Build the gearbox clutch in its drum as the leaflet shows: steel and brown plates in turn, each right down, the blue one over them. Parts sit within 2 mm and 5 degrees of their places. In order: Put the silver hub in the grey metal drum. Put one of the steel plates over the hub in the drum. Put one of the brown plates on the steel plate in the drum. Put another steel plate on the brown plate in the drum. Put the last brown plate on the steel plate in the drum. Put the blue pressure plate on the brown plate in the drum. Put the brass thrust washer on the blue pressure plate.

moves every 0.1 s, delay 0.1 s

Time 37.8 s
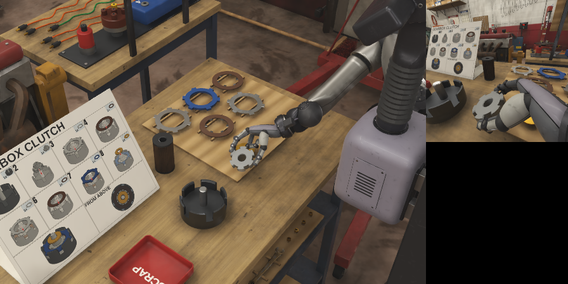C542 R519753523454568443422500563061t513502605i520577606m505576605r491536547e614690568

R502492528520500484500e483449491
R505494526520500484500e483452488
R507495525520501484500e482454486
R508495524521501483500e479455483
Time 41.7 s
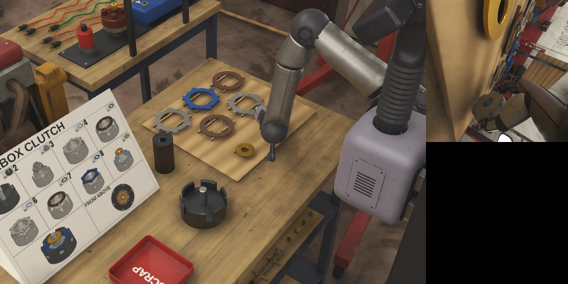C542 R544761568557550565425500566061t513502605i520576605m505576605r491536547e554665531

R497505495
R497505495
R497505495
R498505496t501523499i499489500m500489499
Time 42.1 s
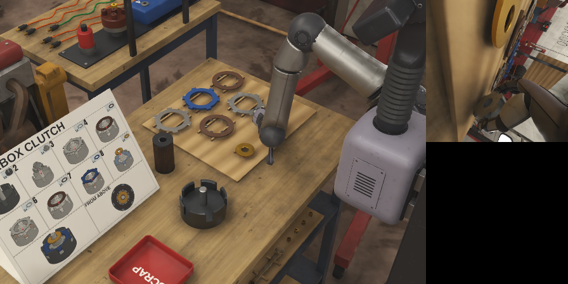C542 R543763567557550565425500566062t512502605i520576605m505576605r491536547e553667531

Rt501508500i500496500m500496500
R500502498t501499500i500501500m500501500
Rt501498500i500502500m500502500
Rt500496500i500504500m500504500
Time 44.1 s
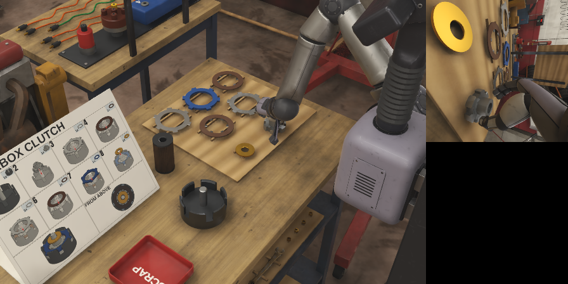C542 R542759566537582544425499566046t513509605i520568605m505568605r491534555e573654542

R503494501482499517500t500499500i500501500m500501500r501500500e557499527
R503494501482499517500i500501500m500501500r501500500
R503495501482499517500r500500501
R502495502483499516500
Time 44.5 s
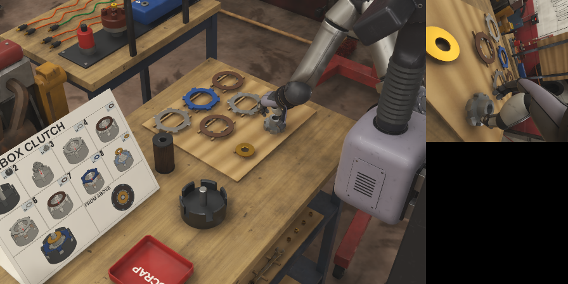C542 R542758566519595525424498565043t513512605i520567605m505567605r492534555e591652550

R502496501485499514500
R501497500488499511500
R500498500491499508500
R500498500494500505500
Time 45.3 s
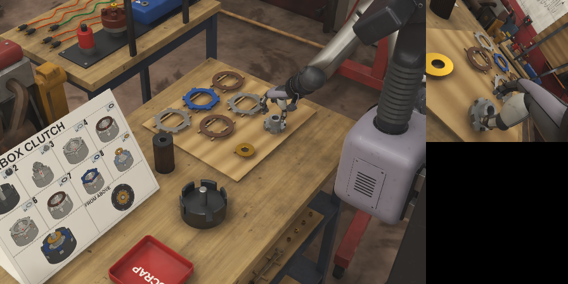C542 R543756566498600502424497565045t513510605i520568605m505568605r492534556e611657556

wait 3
R502499503
R504498506
R505499508
R505500506
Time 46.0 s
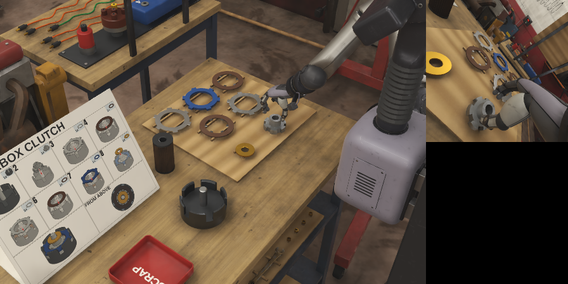C542 R544756568498600502424497565045t513510605i520568605m505568605r492534556e612656556

R503501504
hold
hold
R500500499
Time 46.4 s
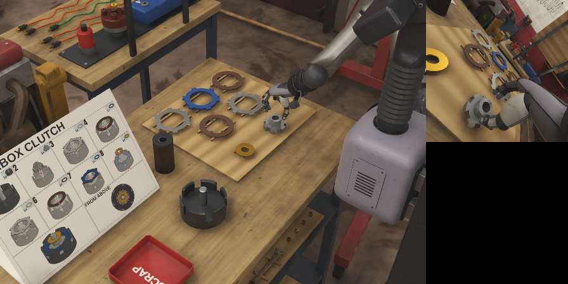C542 R544756569498600502424497565045t513510605i520568605m505568605r492534556e613657556

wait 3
R500505499
R500510498
R501514498500500501500
R501515498
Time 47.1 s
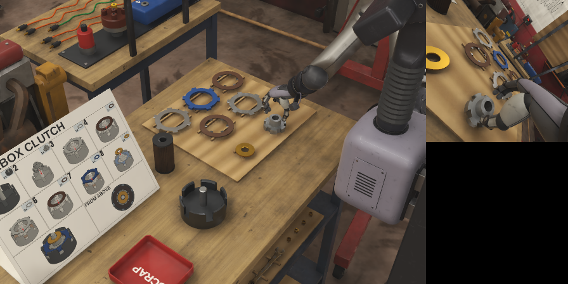C542 R545758569498600502424497565045t513510605i520568605m505568605r492534556e613658557

R501513499
R500509499
R499505499
R498502500
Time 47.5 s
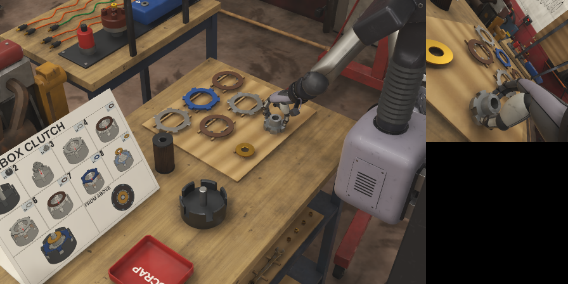C542 R545763569497600502424496565045t513510605i520568605m505568605r492534556e613663560

hold
hold
hold
Rt500505500i500496500m500496500
Ri500495500m500495500
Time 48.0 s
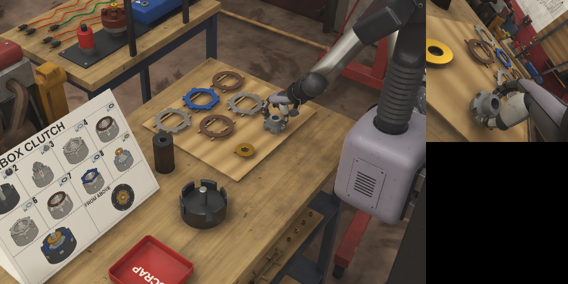C542 R545763569497600502424496565045t513510605i520568605m505568605r492534556e613663560

Rt500505500i500495500m500495500
Rt500504500i500495500m500495500
Rt500504500i500495500m500495500
Rt500504500i500495500m500495500
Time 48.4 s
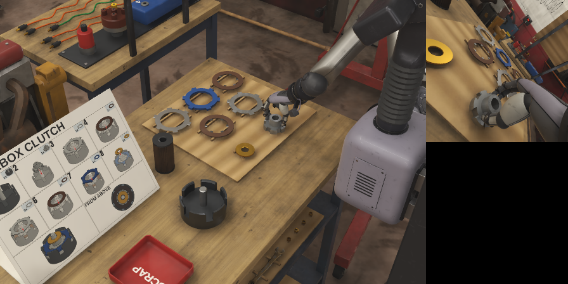C542 R545763569497600502424496565035t513515605i520563605m505563605r492534556e613663560

Rt500499500i500497500m501500500
R500499499t500510498i500495499m500496499r500500499
Rt501521494i499491497m500491496r500500497
Rt502530490i498487496m499487495
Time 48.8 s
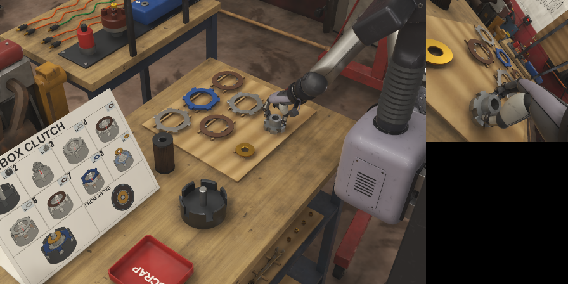C542 R545763569497600502424496565031t513517605i520560606m506560605r492534555e613663560

Rt503528491
Rt502521495i499490498m499490497r500500498
Rt502519495m500490497r500500498
Rr500500498
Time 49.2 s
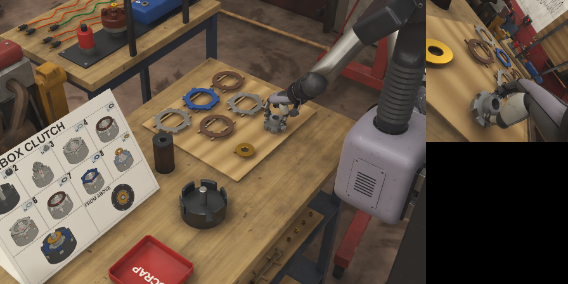C542 R545763569497600502424496565029t513519604i520559605m505560605r492534552e613663560

Rr500500498
hold
Rr500500498
R499496498
R498490497r500501498
R494485490e497488493
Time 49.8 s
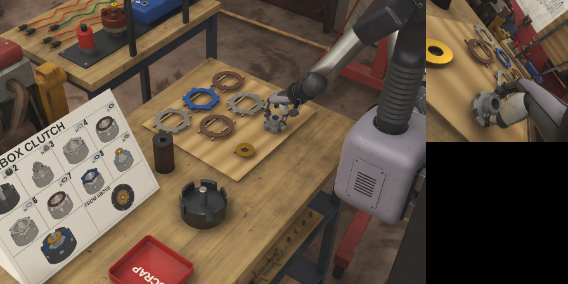C542 R545763569497600502424496565029t513518604i520559605m505560605r492534549e613663560

R487482479e489486492
R478480466e478485491
R471479454500501499500t503522493i498488497m499488496r500501499e465482488
R466478446t503525492i498487496m499487495
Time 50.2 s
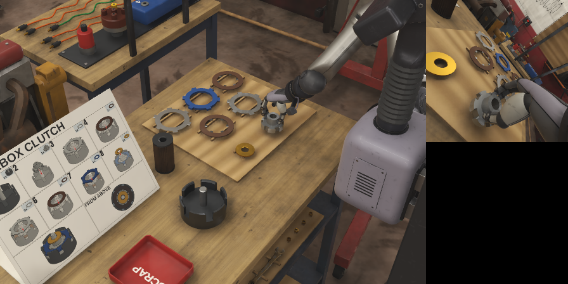C542 R541758564497600502424496565029t513518604i520559605m505560605r492535548e610659558

R463477442500501500500t503528491i498485496m500486495
R462478440500501500500m500486495
R462478440e451483471
R462479439500501500500t503528490i498486496e453485468
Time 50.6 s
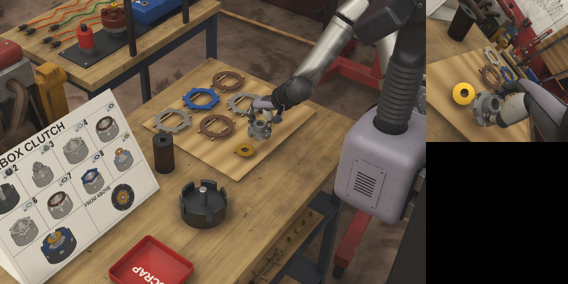C542 R528750544497600503425496566028t513518605i520559605m505559605r492536547e591651549

R462480439500501500500
R462481439
R462482438500501500500
R461483438
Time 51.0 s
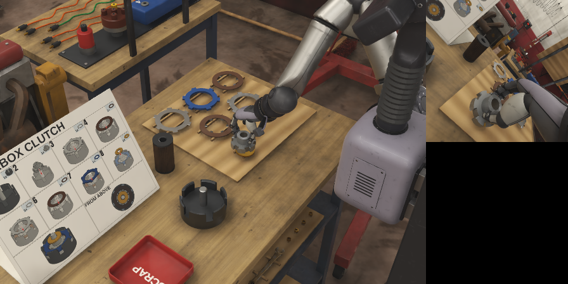C542 R516744524498600503426496567028t514519604i519559605m505559605r492536547e576647537

R461485438499502501500
R462488439
R463492440
R467496445
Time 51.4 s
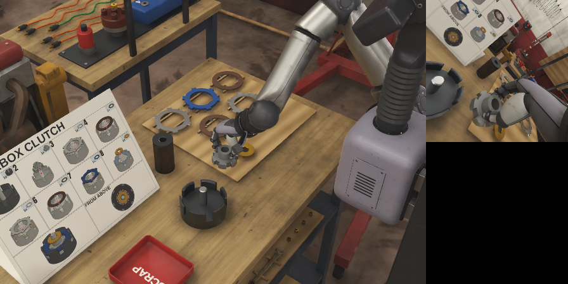C542 R503739504497600503427496568028t514519604i519559605m505559605r492536547e564648523

R472501453500500500500
R479505465
R486506477
R491505486t501528490
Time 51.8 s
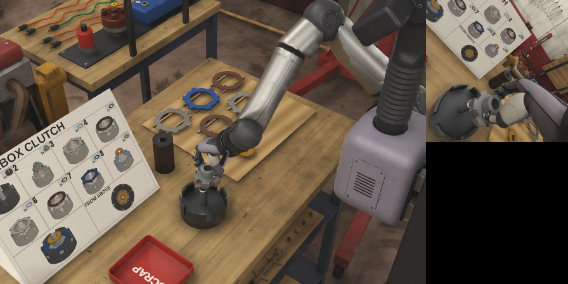C542 R494740490498600503427496569028t514519604i519559605m505559605r492536547e556652514

hold
hold
hold
hold
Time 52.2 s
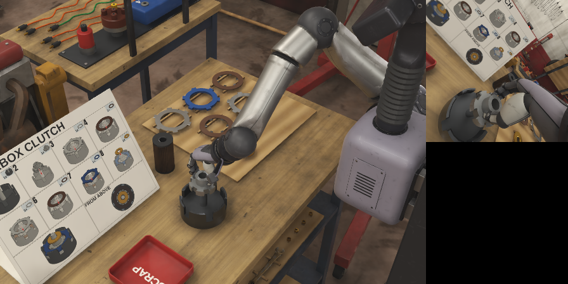C542 R492741487497600502427496569028t513519604i519559605m505559605r492536547e554653513

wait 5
R501499500
hold
hold
hold
R501501500500502500500
R501504500500503500500
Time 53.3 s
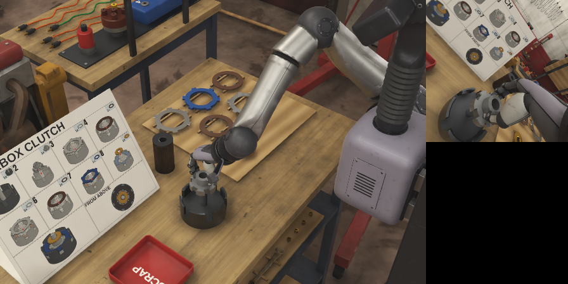C542 R492741487497600502427496568028t512519604i519559605m505560605r492536547e555653513

R501509500500504500500
R500513499
R500517499499502500500e490514503
R500521499e488520509
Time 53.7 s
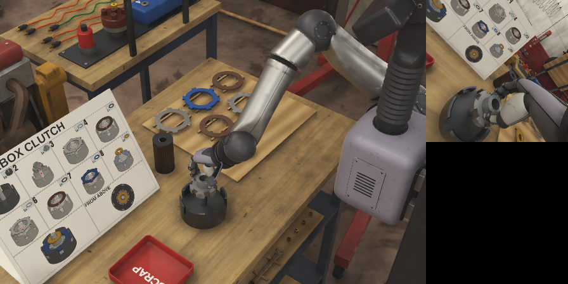C542 R492745487497600502430497571028t512519604i519559605m505560605r492536547e552655512

R500523500e487525513
R500524500e487526512
R501521500e489522508
R501518500e492517504
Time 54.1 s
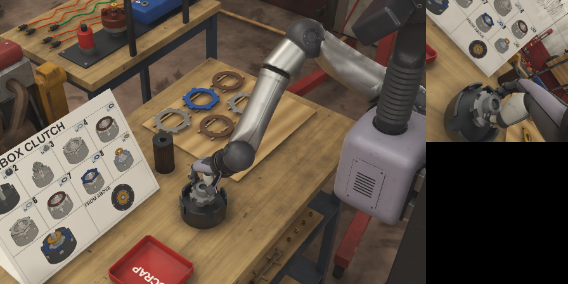C542 R492752487497600502430497572028t512519604i519559605m505560605r492536547e549661515

R501515500e494513502
R501511500e495512503
R501507500e496509502
Re498505502
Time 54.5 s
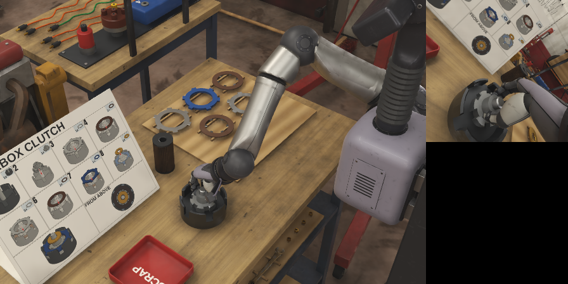C542 R492757487497600502430497572028t512519604i519559605m505560605r492536547e547667517

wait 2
Rt502521494i499489497m500489496
Rt501507499i500496499m500496499
Rt500499500i500501500m500501500
Rt500498500i500502500m500502500
Rt500497500i499503500m500503500
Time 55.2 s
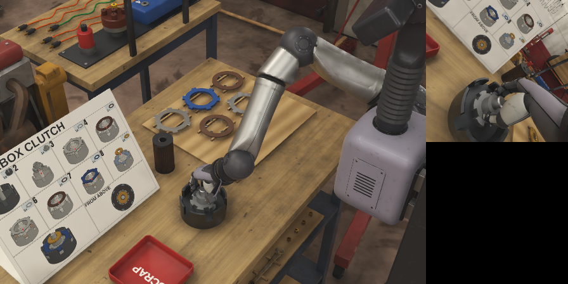C542 R492757487497600502430497572032t513516605i520561605m505561605r492536547e546668517

Rt500497500i499504500m500504500
Rt500494500i500506500m500507500r500499504
Rt500496500i501504500m500504500r500498505
Rt500498500r500498506
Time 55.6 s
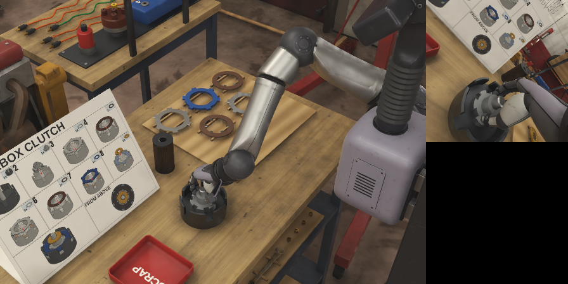C542 R492757487497600502430497572041t513512605i519565605m505566605r492535549e546668517

Rr500499504
R500498499r500500503
R500493499r500500502
R500485500
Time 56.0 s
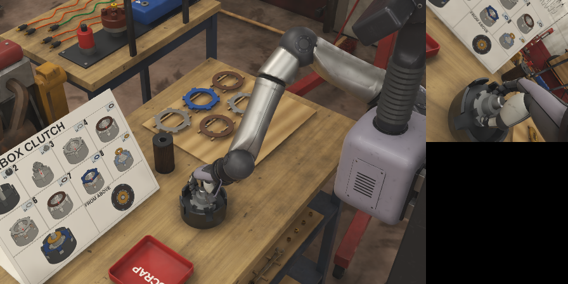C542 R492757487497600502430497572043t513511605i520566605m505567605r492534555e547667517

R500477500r500500501
R500471500
R501474499
R501480500
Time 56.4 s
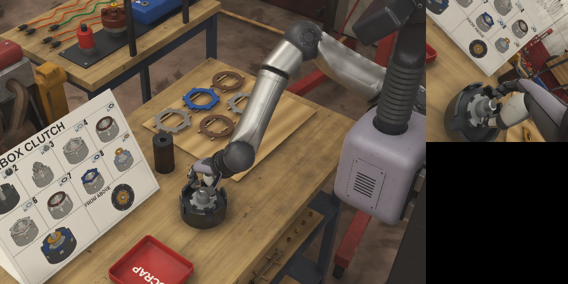C542 R492750487497600502430497572043t513511605i520566605m505567605r492534555e549664518

R501489500
hold
R500498499
hold
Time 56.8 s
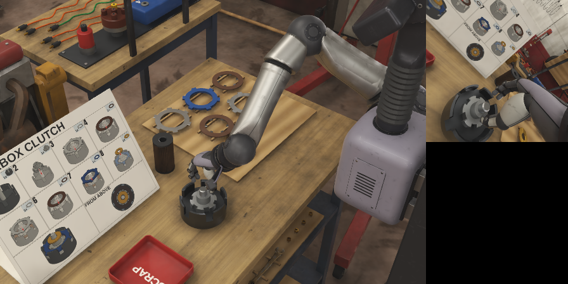C542 R492746487497600502430497572043t513511605i520566605m505567605r492534555e550662519

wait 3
R503498506t500505500i500495500m500495500
R506497515
R512496530500498500500t500505500i500495500m500495500
R518497542500496500500t500505500i500497500m500496500
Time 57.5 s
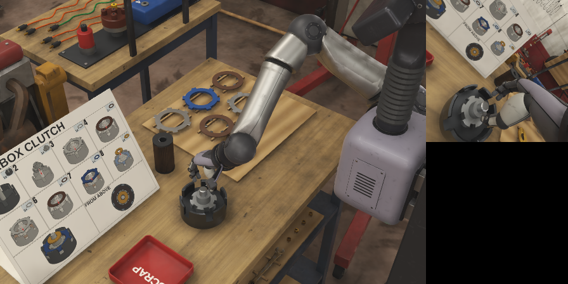C542 R493746489497600502430497572037t513514605i520563605m505564605r492534555e551661520

R523500554500493499500t500508499i499496499m500496499r500500499
R526502561500490499500t500502500i500499500m500498500r500499500
R527505564500488499500t500507498i499496499m500496499r500500499
R528507565500487499500t500498500i500501500m500500501r500500501
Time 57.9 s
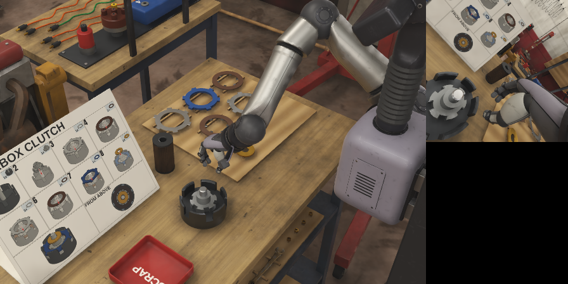C542 R499746505498600501426497567026t513521604i520559605m505559605r492534555e560658533

R529509565499487499500
R529510564499487499500e555507543
R528510564500487499500e556510539
R528511564500487499500
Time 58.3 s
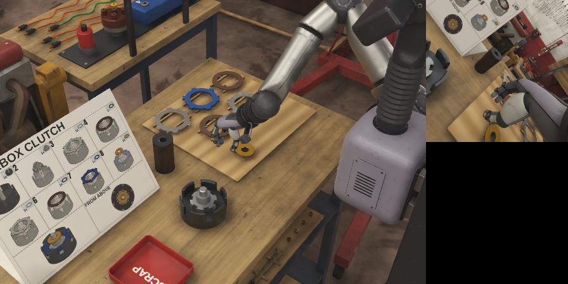C542 R509749529498600500415499553028t513519604i520560605m505559606r492534556e582658551

R527511565500487499500
R527512564500487498500
R527512564500487498500
R527512564500487498500e526499504
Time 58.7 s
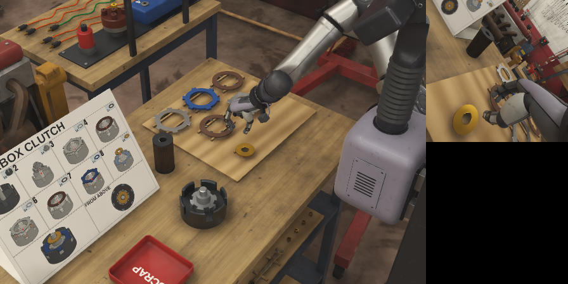C542 R518753551500600499408500540028t513519604i520560605m505559606r492534556e597661558

R527513564500488499500e511493497
R527513564500489500500
R526512563501491500500
R524510559501492499500
